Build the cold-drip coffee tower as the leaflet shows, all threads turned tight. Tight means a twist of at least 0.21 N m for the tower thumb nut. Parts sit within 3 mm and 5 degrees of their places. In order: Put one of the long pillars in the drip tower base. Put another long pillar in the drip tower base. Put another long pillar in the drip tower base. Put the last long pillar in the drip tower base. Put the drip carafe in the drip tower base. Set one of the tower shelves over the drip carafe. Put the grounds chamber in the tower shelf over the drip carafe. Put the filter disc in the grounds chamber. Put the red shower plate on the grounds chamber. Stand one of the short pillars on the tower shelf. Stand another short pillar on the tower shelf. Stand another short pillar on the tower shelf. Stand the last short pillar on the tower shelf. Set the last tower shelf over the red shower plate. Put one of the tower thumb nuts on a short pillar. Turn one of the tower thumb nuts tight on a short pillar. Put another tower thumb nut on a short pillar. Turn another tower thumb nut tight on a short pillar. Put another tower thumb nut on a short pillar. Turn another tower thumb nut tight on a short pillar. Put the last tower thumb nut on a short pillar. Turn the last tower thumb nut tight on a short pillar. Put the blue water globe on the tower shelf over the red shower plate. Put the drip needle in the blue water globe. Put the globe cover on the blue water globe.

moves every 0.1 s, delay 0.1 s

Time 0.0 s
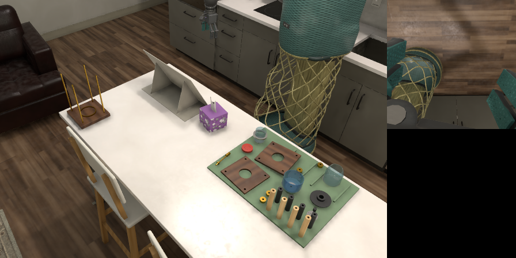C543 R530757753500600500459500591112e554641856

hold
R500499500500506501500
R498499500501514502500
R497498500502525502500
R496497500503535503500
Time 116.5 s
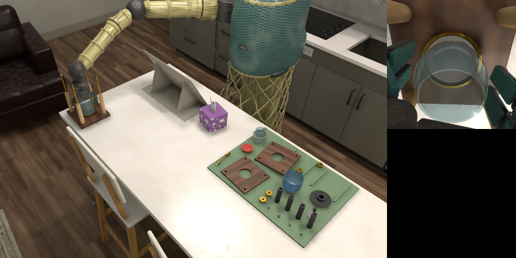C543 R353799619500600500590500544098e422697707

R501474500
R501461499
R502453500
R501450500e503473506
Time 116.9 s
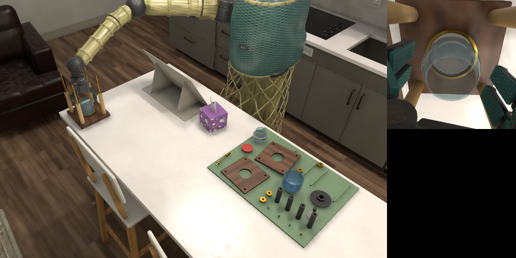C543 R353789618500600500590500544098e422692710

R500450500
R501450499
R501451500
R502451500
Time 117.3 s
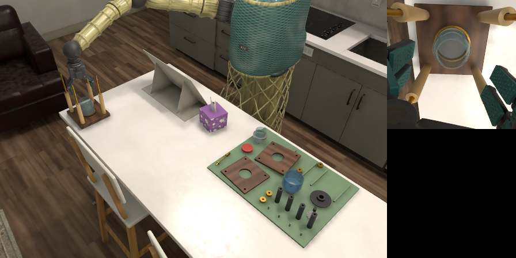C543 R353766618500600500590500544098e424681713

R505451498500500500479
R517453489500501500500
R530458479
R541469471
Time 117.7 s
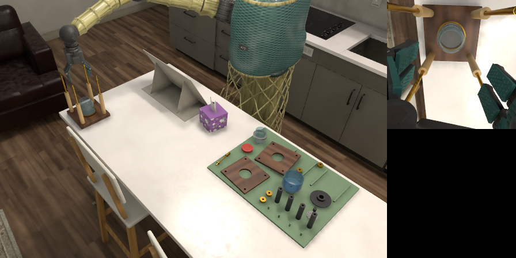C543 R356745617500600500590501543081e426671715

R547482468501501500500
R549500467
R548514467500501499500
R547522467500501499500
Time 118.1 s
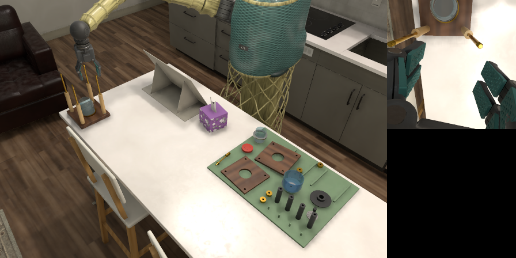C543 R376737603499600501591501542077e429664711

R546525468
R547526468500501499500
R547526469
R547526469499501500500
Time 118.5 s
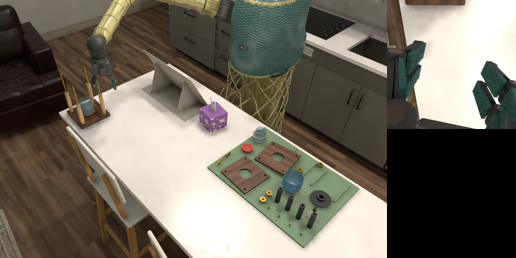C543 R396748589500600501591500541077e431664702

R546526469499501500500e509501472
R546526469
R546525468500501500500
R542523471
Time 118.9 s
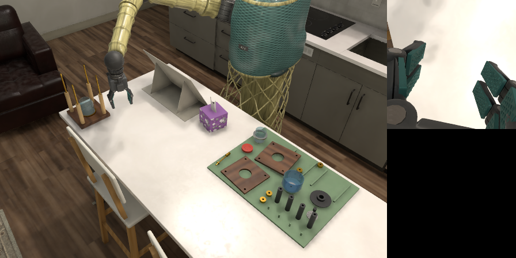C543 R417760575500600501592500540077e435665689

R537520476
R527515483
R517509489
R508504494
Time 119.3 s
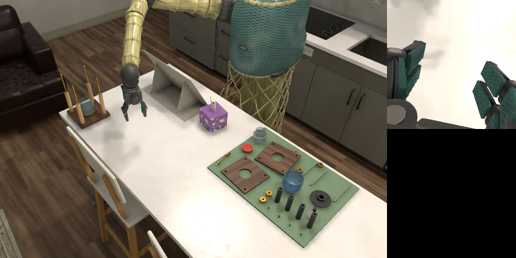C543 R433769564499600501592500539077e439668677

hold
hold
hold
hold
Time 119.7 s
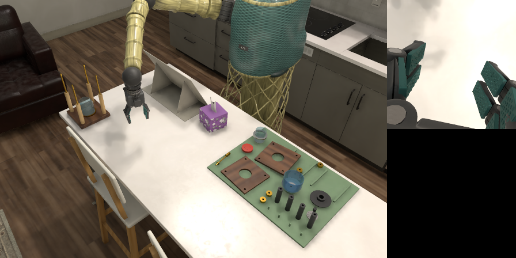C543 R435770563499600500592500539077e440669675

R501500500
hold
R500500500
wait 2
B500500501
B500500510
